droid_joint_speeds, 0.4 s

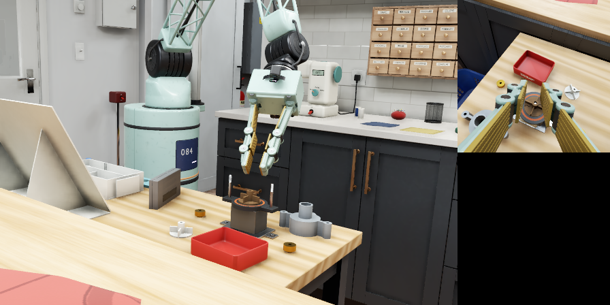R joints 21 43 114 -102 34 -33, 755 -482 976, 21 -67 -71, -96 -29 -1, 28. Torso joints 154. Camera 1315 -1351 1196, -58 79 -19, 80 60 4

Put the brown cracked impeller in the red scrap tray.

[0.03, 0.02, 0.01, -0.03, -0.04, 0.02, 0.84, 0.000]
